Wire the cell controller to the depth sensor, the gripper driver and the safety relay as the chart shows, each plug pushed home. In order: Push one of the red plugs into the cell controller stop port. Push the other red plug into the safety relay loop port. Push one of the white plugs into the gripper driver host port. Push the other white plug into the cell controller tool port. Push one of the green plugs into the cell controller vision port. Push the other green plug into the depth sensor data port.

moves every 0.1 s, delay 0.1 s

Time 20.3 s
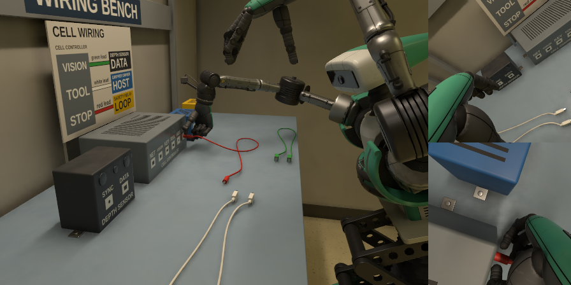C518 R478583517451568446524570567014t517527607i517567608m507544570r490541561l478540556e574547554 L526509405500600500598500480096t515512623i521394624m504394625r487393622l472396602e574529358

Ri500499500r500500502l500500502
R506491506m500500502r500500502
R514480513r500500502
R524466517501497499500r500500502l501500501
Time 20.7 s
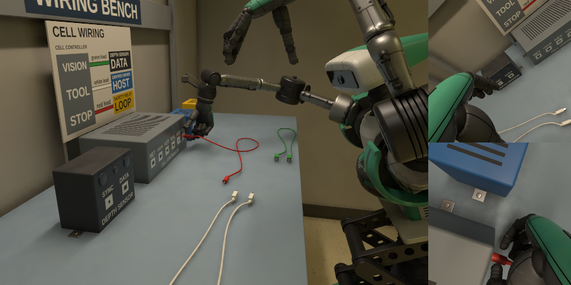C518 R479581518451569446524570567012t517528607i517566608m507544574r490540564l478540558e574547554 L525509405501600500598499480096t515512623i521394624m504394625r487393622l472396602e574530358

R533455515503493499500r500500502
R532456505509483500500
R525466493515471500500
R518478479518464501500
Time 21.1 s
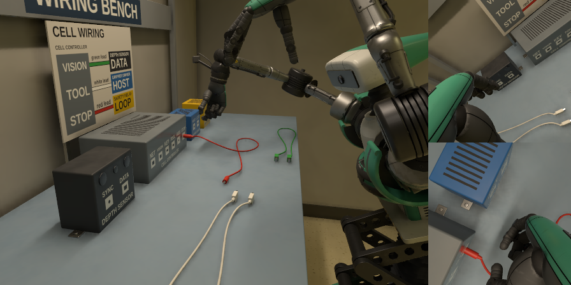C518 R491566523458572445516566574012t517528606i517566608m507544574r490540566l479540559e582540561 L526509405500600500598500479096t515512623i521394624m504394625r487393622l472396602e574529358

R515488468518463504500
R514497458517463507500
R514502449516463510500
R513508442514464512500e498495494
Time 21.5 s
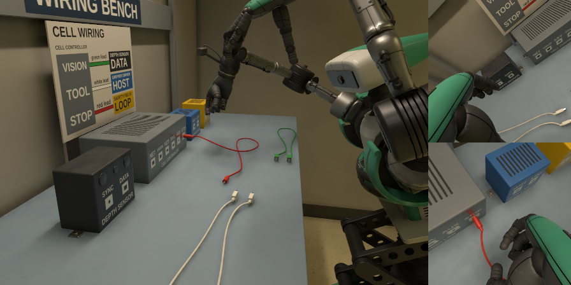C518 R499561508484586451463541584012t517528606i517566608m507544574r490540566l479540559e582536559 L526509405501600500598499480096t515512623i521394624m504394625r487393622l472396602e574530358

R513513437512465513500
R514520435509466514500
R515526437507466515500
R516531443504469514500
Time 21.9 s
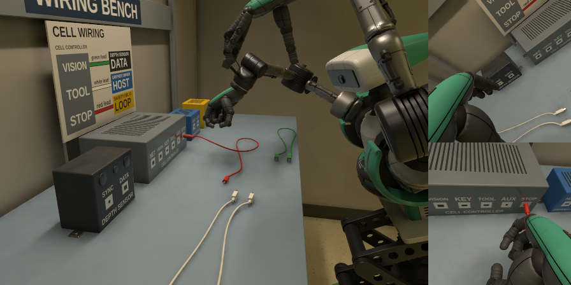C518 R505568482489591460420516558012t517528606i517566608m507544574r490540566l479540559e580536556 L526509405500600500598500480096t515512623i521394624m504394625r487393622l472396602e574529358

R518536449502474512500
R517534461500482508500
R514529473499492504500
R508518485499498501500
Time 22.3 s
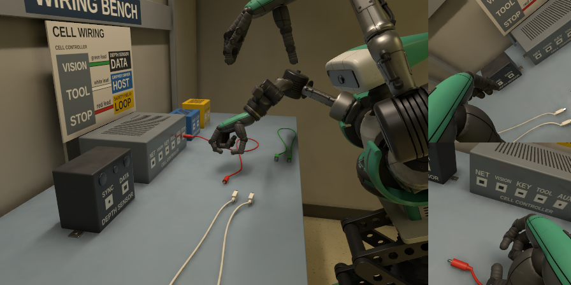C518 R512582463489591460404501529012t517528606i517566608m507544574r490540566l479540559e576541554 L526509405500600500598500480096t515512623i521394624m504394625r487393622l472396602e574529358

R503508494
hold
hold
R497503489e495498490
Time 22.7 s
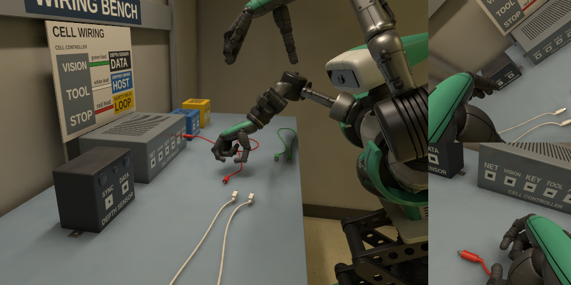C518 R513585460488591459404500528012t517528606i517566608m507544574r490540566l479540559e575543553 L526509405500600500598500480096t515512623i521394624m504394625r487393622l472396602e574529358

R495508477e490498480
R494515473
R495520478500500501500t500503500i500497500
R497520486t500505500i501495500
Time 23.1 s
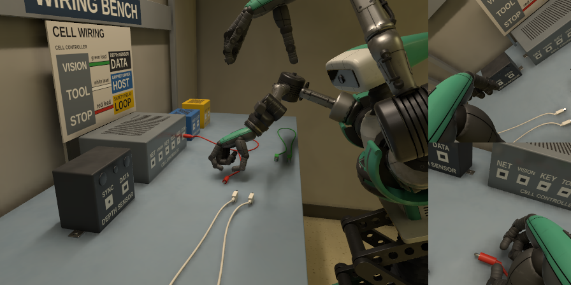C518 R511590452489591459404501528012t517528606i517566608m507544574r490540566l479540559e571543546 L526509404500600500598500480096t515512623i521394624m504394625r487393622l472396602e574529358

R499514494i501495500
R500506498i501495500
Ri500495500
Rt500501500i500495500
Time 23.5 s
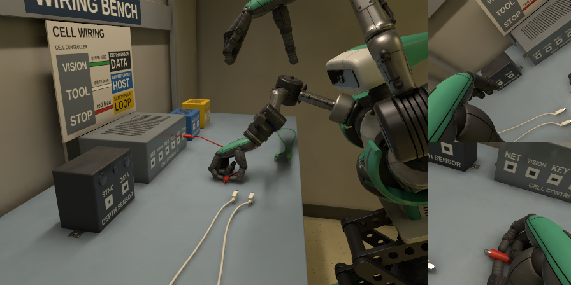C518 R510595449488590459404500528004t517533606i518560608m507544574r490540566l479540559e569545543 L526509405500600500598500480096t515512623i521394624m504394625r487393622l472396602e574529358

R500501500t500502500i500499500
Rt501502498i501497498m500500499r500500499
Rt501506496i502493496m500500497r500500497l500500498
R500500500t501509495i502490494
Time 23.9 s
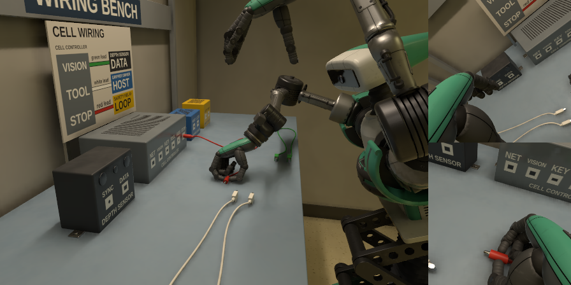C518 R510595449488590459404500528003t518533606i519558608m507544574r490540566l479540559e569545542 L526509405500600500598500480096t515512623i521394624m504394625r487393622l472396602e574529358

Rm500500497r500500497l501500497
Rt500508497i501491496m500500497r500500497
Rt500505498i500494498m500500497r500500497l501500498
Rt500503499i500495499m500500497r500500497l500500498
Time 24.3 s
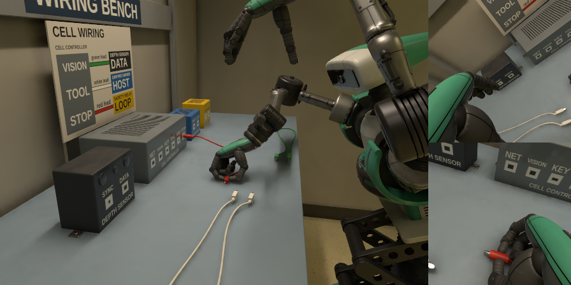C518 R510595449488591459404500528001t518534605i519557607m507544570r490540562l479540556e569545542 L526509405500600500598500480096t515512623i521394624m504394625r487393622l472396602e574529358

Rm500500497r500500497l500500498
Ri501495497m500500497l500500498
Rm500500497r500501497l500501498
hold
Rm500501498l500501498
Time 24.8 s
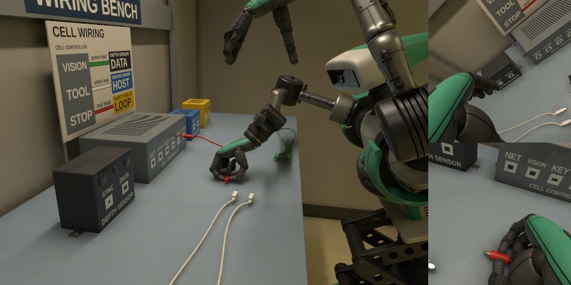C518 R510595449488590459404500528001t518534606i518557608m507544565r491540558l479540553e569545542 L526509405500600500598500480096t515512623i521394624m504394625r487393622l472396602e574529358

R501491501t500506497i501493496r499501499l500501499
R500475504t501507497i502492496
R500460514500503499500t501508496i502491495r499502499
R501455529499508496500m500500499
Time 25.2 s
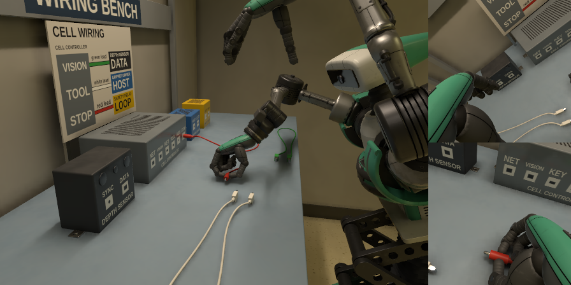C518 R510590450488590459404500528002t518534606i519557608m507545563r490541556l478541551e570544543 L525509405500600500598499480096t515512623i521394624m504394625r487393622l472396602e574529358

R502458543498512494500t501509496i501490495
R502467553497515492500t501511495i502489494
R502477559497517491500t501513494i502487493
R502485562496518491500t502515492i502486491e524497532
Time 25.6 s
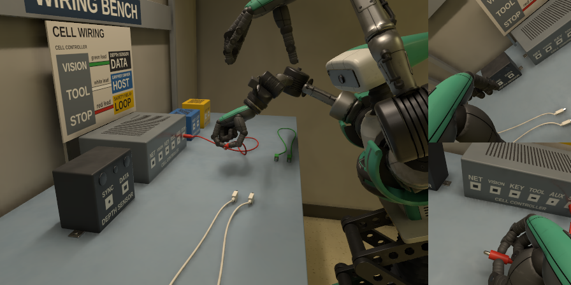C518 R511574466488590458410508543001t518534606i520556608m507545563r490543556l478542551e576538552 L526509405500600500598500480096t515512623i521394624m504394625r487393622l472396602e574529358

R503491563496518491500t503517490i498485490
R503494564495518491500t504519488i501483488
R503495565495518492500t503518489
R503498565494518492500i504483489
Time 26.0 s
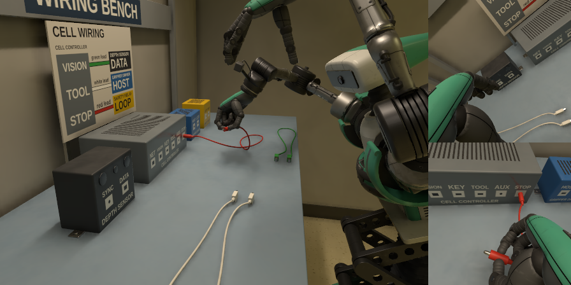C518 R512569492488589455426522563001t517535606i519556608m507545562r490543556l478542551e586539565 L526509405500600500598500480096t515512623i521394624m504394625r487393622l472396602e574530358

R503499564494519493500
R503501565493519493500e525508521
R504501565493519493500e525508519
R504502564492519494500t503516491i504485490l500500499e524509517
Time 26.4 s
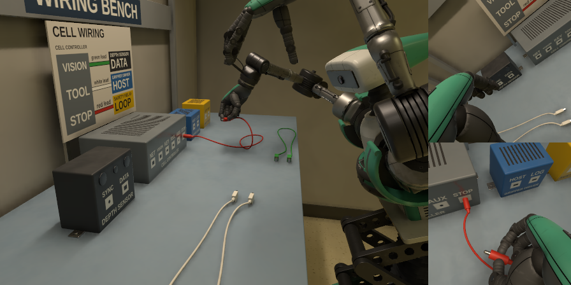C518 R513568519484585450448536577001t517535606i519556608m507545562r490543556l478542551e597543576 L526509405500600500598500480096t515512623i521394624m504394625r487393622l472396602e574530358

R504503564492519495500t503514493i503487492
R504505564492518496500t502513493i502488492
R504507563492518496500t501508496i501492496r500501499
R503507563491518497500i501492495
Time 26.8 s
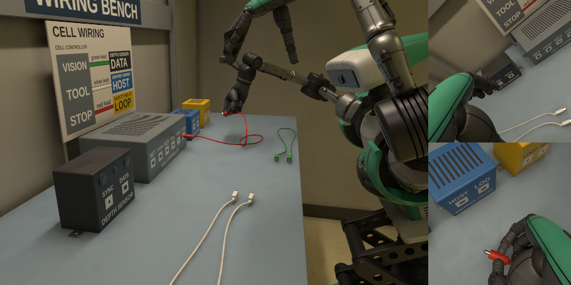C518 R515569546476580445473549583001t518534606i519556608m507545562r490543556l478542551e607548583 L526509405500600500598500480096t515512623i521394624m504394625r487393622l472396602e574529358

R501508563491519498500t501509495i500491494
R499511562490520499500t501508496i502492495
R494515558490521499500t501510495i502490494e504505503
R488519554490521500500t501512494i502489493e497503500
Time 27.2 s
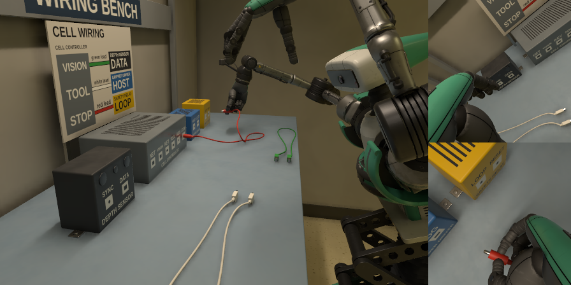C518 R515572569465574442494560580001t518534606i519556608m507545562r490543555l478542550e613552586 L526509405500600500598500480096t515512623i521394624m504394625r487393622l472396602e574529358

R483520542492517501500t502514493i503487492
R481519526495510501500t502516491i503485490
R484513513t502517490i502484489
R492506504t502518489i504483488
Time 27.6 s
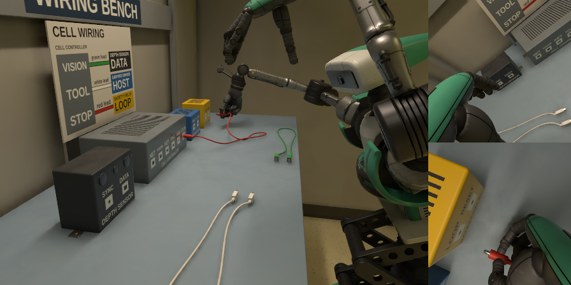C518 R509580590451566443514571569001t518535606i519556608m507545562r490543555l478542550e609554585 L526509405500600500598500480096t515512623i521394624m504394625r487393622l472396602e574530358

R498501500501501500500t502516491i503485490
Rt501512494i502489493
Rt501508496i501492495m500501499
R497500500500499499500
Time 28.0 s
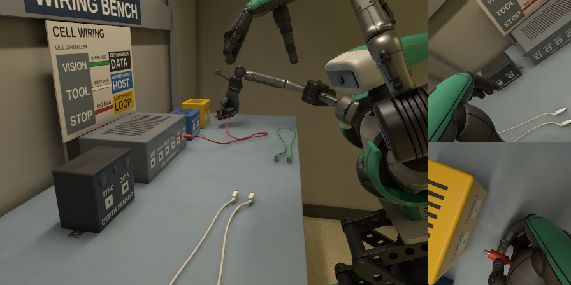C518 R506582592449566444516571569001t518535606i521556608m507545562r490543555l478542550e607554584 L526509405500600500598500480096t515512623i521394624m504394625r487393622l472396602e574529358

R493501503499497498500i498492495
R489501504499496497500i502492496m500500501
R488500503500496498500
R488500502500498499500
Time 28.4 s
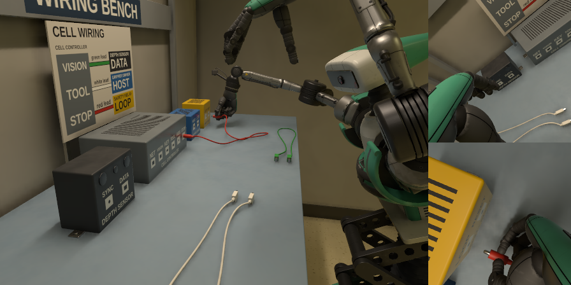C518 R503583593453566442515571569002t518534606i519556608m507546562r490543555l478542550e602553582 L526509405500600500598500480096t515512623i521394624m504394625r487393622l472396602e574530358

R489500503
R491500502500500500500
R494499502
R495499501
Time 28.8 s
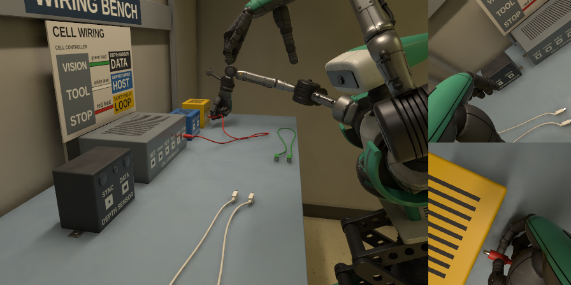C518 R498583594455567440514571569002t518534606i520556608m507546563r490543555l478542550e596553578 L526509405500600500598500480096t515512623i521394624m504394625r487393622l472396602e574530358

R495498500
R496498499i501491495
Rt502510495i501490494
Rt502512494i501488492
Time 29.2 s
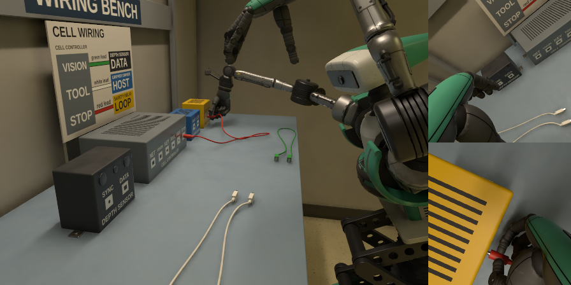C518 R497583594455567441515571569002t518535606i520556608m507546563r490543555l478542550e593552577 L526509405500600500598500479096t515512623i521394624m504394625r487393622l472396602e574530358

R498499499t502513493i502487491
Rt503515492i502485490
Rt503516491i500482488
Ri503483489
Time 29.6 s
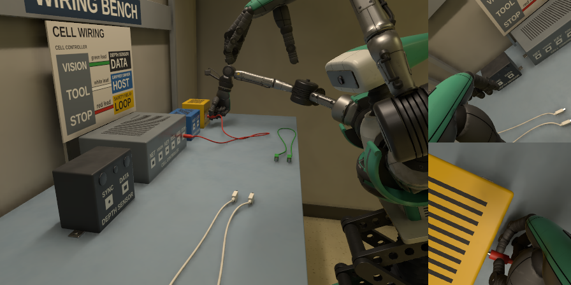C518 R497583594455567441515571569001t517535606i520557608m507546563r490543555l478542550e593552576 L526509405500600500598500480096t515512623i521394624m504394625r487393622l472396602e574530358

hold
Rt504517490i504483488
R498499500
R497499500
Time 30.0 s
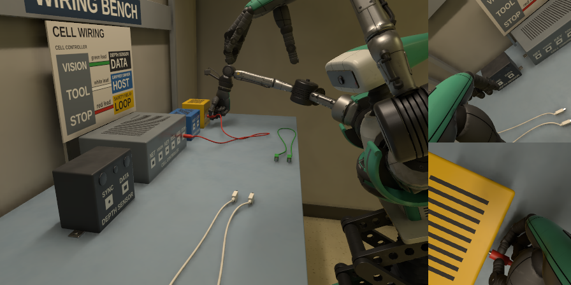C518 R497583594455567441515571569001t517535606i518556608m507546563r490543555l478542550e593552576 L526509405500600500598500480096t515512623i521394624m504394625r487393622l472396602e574530358

R495499500
R494499500
R493498500
R492498500
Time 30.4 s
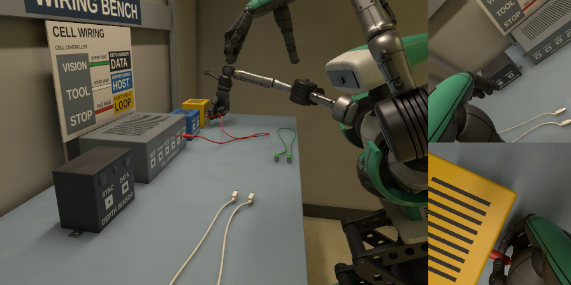C518 R496583594455567441515571569001t517535606i518556608m507546563r490543555l478542550e592552575 L526509405500600500598500479096t515512623i521394624m504394625r487393622l472396602e574530358

R491498500
R490498499t503517490i504482488
R489498499
R490498499
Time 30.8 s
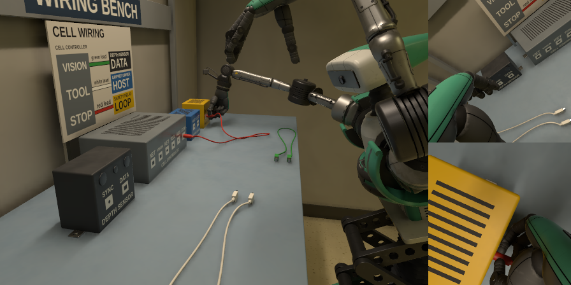C518 R495582595455567441515571569001t516535606i518557609m507546563r490543555l478542550e589552573 L526509405500600500598500479096t515512623i521394624m504394625r487393622l472396602e574530358

hold
hold
hold
R497498498
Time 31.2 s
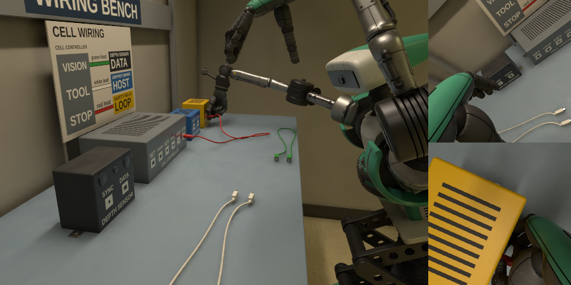C518 R494583595455567441515571569000t514536605i518557609m507546563r490543555l478542550e587552572 L526509405500600500598500479096t515512623i521394624m504394625r487393622l472396602e574530358

R500499498
R503499498
R504500498
R504500498500500500500
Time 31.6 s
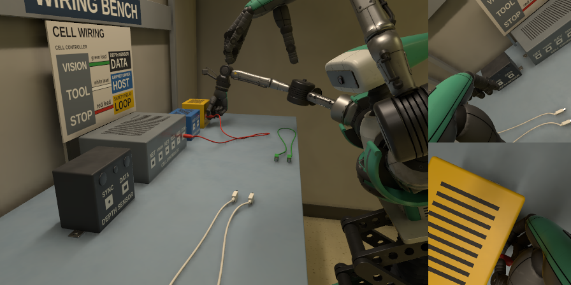C518 R494583595455567441515571569001t516536606i518557609m507546563r490543555l478542550e590552574 L526509405500600500598500480096t515512623i521394624m504394625r487393622l472396602e574529358

hold
hold
hold
Lm500501500
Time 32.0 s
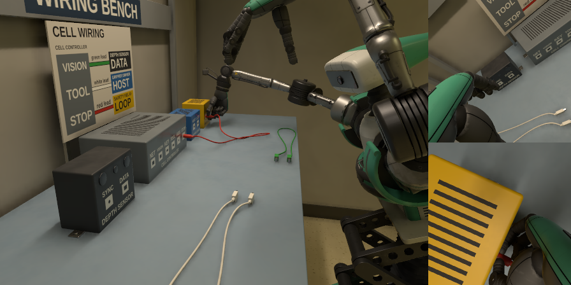C518 R494583595454567441515571569001t517535606i519556609m507546563r490543555l478542550e591552575 L525509405501600500598499480096t515512623i521394624m504394625r487393622l472396602e574530358

R502499499 Li498500500m500515500r500508501l500501501
Li496500500m500547485r500538496l502520507
Li495500500m501555465r502563471l505552498
Lm502542453r502554450l507563471
Rt501517489 Li498500500m502518464r502527451l505542452
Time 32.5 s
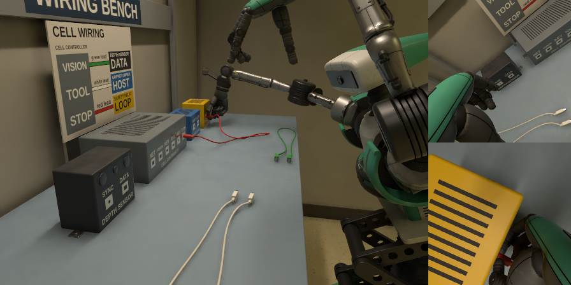C518 R494583595455567441515571569001t518535606i519556609m507546563r490543555l478542550e591552574 L525509405501600500598499480081t515512623i517394624m504439611r487433616l474419609e574530358

Lr501505473l502513461
Ll500500485
Lr501500498l501500498
Rt500509495i502490494 Lt500495501i500505501r500500498l501500497
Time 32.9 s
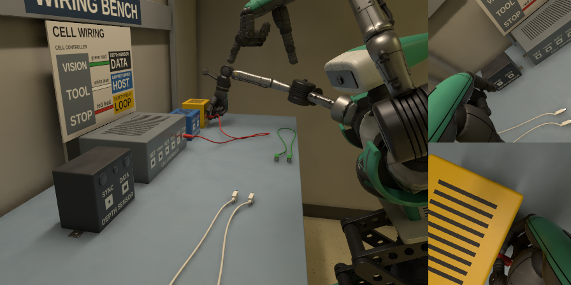C518 R494583595455567441515571569001t517535606i519556609m507546563r490543555l478542550e591552574 L525509405501600500598499480072t515512623i516395624m506457575r490460568l479462563e574530358

R502499500t501500500i500499500 Lt500489501i500511501
R501499500t500499500i500501500 Lt500488501i500511501e503498499
Rt500498500i499502500 Lt500487500i500512500
R504495503t500497500i500502499 Lt500488500i500513500
R510486510t500497501i500502499 Lt500487500i500513500
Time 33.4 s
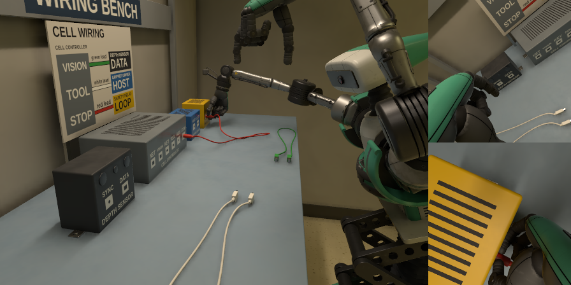C518 R495583595455567441515571569003t517534606i518558609m507546563r490543555l478542550e590552574 L526509405500600500598500479052t515499624i516408625m506457575r490460566l479461560e575529358

R519473517t500493500i499509499m500499504r500498504l501498502 Lt500486500i500513500
R529461519t500493500i499510500m500499506r500499503l501498505 Lt500488500i500512500
R534452513t500495500m500500506r500498506l500499504 Lt500490500i500512500
R534447503m500500506r500499503l500499506 Lt500492500i500504500
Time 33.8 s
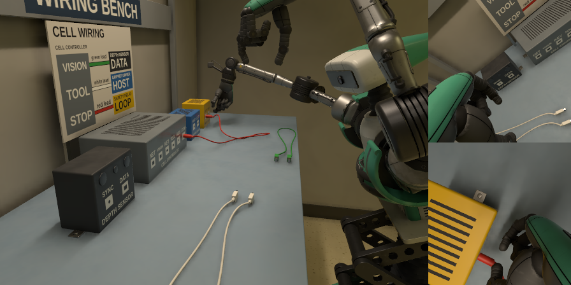C518 R502573601454567441515571569014t517527606i517566608m507545566r490542558l478540552e594548576 L525509405500600500598499479028t515483624i516424625m506457575r490460566l479461560e575529358

R530445496m500499505r500497504 Lt500493500i500504500
R524445494m500499504r500498504l501499504 Lt500497500i499503500
R517451495l501500502 Lt500501500i499500500
R510462497 Lt500492498i500508498m500500498r500499499
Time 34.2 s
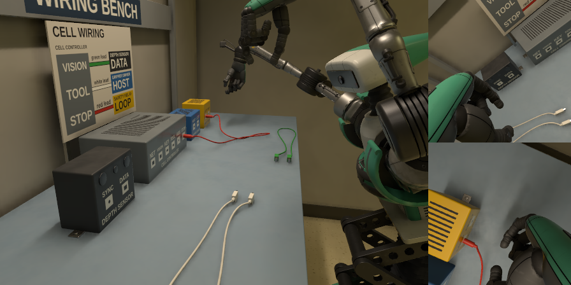C518 R515550601454567441515571569017t517525607i517569608m507544573r490539563l478539558e600540577 L526509405500600500598500480016t515475624i515431625m506457575r490460566l479461560e575529358

R505476498m500500501r500501501 Lt500498500i500502500m500500499r500499500
R502489499r500501501 Lt500493499i501507499m500500499r500500499
Rr500501501 Lt501487497i502513497m500500497r500500497l500500498
Lt500502501i500498501m500500501r500500501l500499500
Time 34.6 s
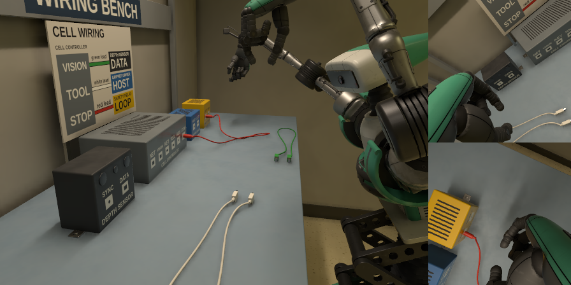C518 R518539600455567441515571569017t517525607i517569608m507544574r490540565l479539559e597534572 L526509405500600500598500480010t515471624i515435625m506457573r490460565l479461559e575529358

Ll500500501
Lt499509502r500500502
Li499497500
hold
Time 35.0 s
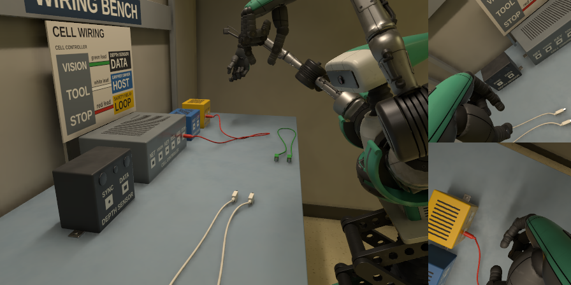C518 R518539600455567441515571569017t517525607i517569608m507544574r490540566l479539559e597534572 L526509405500600500598500480011t515472625i516434626m506457574r490460566l479461560e575529358

L501499500
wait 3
B499498500
B496491500
B493481499
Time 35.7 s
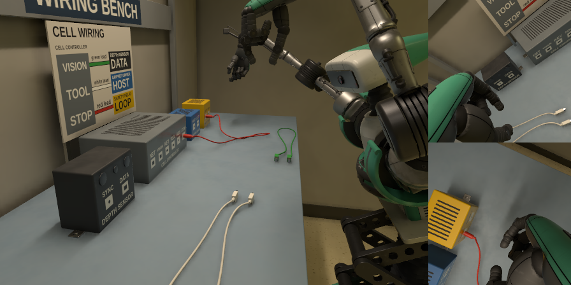C518 R518539600455567441515571569017t517525607i517569608m507544574r490540566l479539559e597534572 L526509405500600500598500480012t515473624i515434625m506457574r490460566l479461560e575529358

B489471499
B485463498
B483456498
R502499500 B481452498
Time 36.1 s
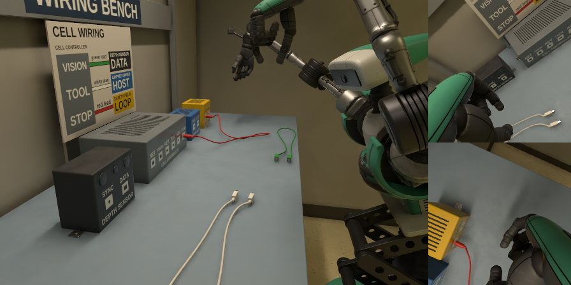C518 R525539611455567441515571569017t517525607i517569608m507544574r490540566l479539559e604534582 L532509415501600500598499479012t515473624i515434625m506457574r490460566l479461560e581529368

B480450498
B480449498
B481451498
B482455498
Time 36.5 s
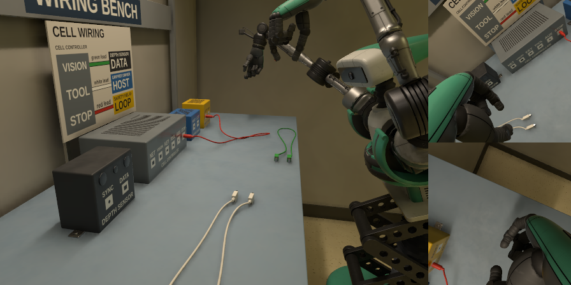C518 R538539630454567441515571569017t517525607i517569608m507544574r490540566l479539559e618534601 L545509435500600500598500479013t515473624i515434625m506457574r490460566l479461560e593529387

B485462498
B488470499
B492479499
B496489499
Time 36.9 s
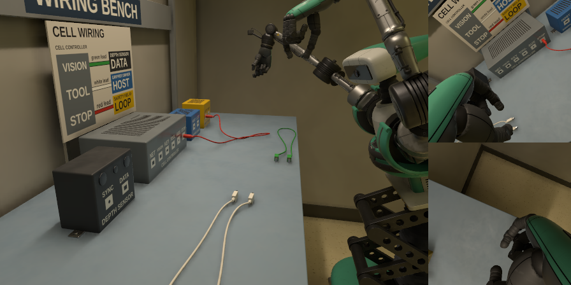C518 R549539646454566441516571568017t517525607i517569608m507544574r490540566l479539559e628534616 L555508451500600499598500478013t515473624i515434625m506457574r490460566l479461560e602529402

hold
hold
hold
hold
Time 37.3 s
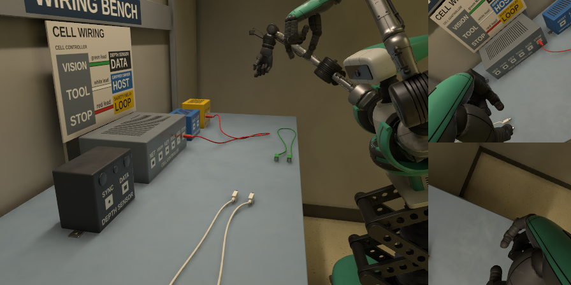C518 R550539648454567442516571569017t517525607i517569608m507544574r490540566l479539559e630534618 L555509452500600500598499478013t515473624i515434625m506457574r490460566l479461560e604529405

hold
hold
hold
L500500499
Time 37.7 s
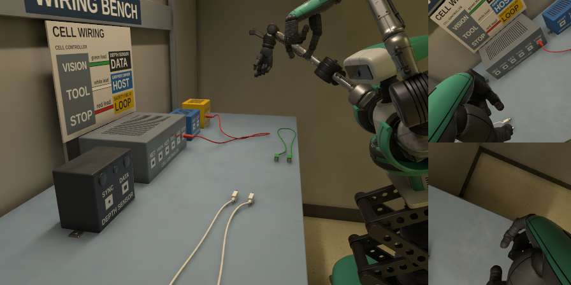C518 R551539648454567442516571569017t517525607i517569608m507544574r490540566l479539559e630534618 L556509453500600500598500478013t515473624i515434625m506457574r490460566l479461560e604529405

hold
hold
L493511493502500500500e496512494
L485523486504500499500e497524487
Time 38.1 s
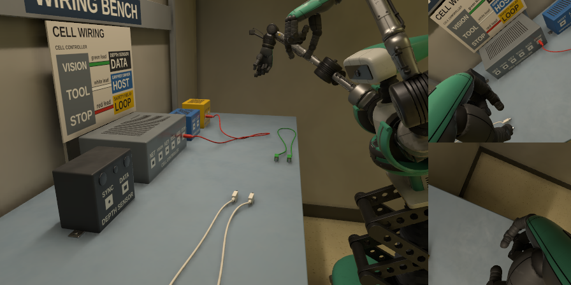C518 R551539648454567442516571569017t517525607i517569608m507544574r490540566l479539559e630534618 L555509452500600500598500478013t515473624i515434625m506457574r490460566l479461560e604529405

L477536477507501498500
L472543473509501498500
L470547470512501497500
L469548469515502497500
